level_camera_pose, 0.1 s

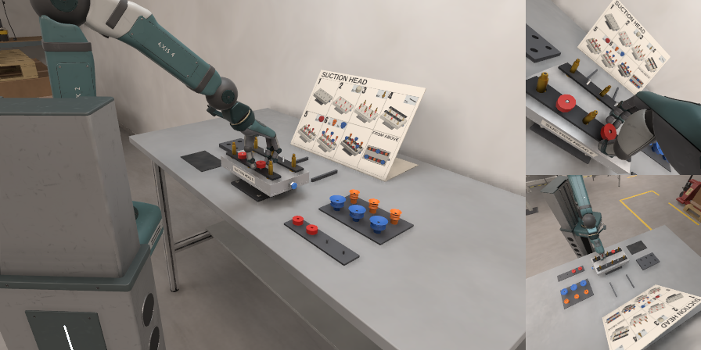R -8 408 939, 0 100 0, 86 0 51, 31, tips 15 24 124, 24 69 126, 6 70 125. Base. Camera 511, 0 43 90, 100 1 0
R498602485500600500586500551031t500500500i500500500m500500500 B500500500

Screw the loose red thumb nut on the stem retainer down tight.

R500602487500600500586500552031
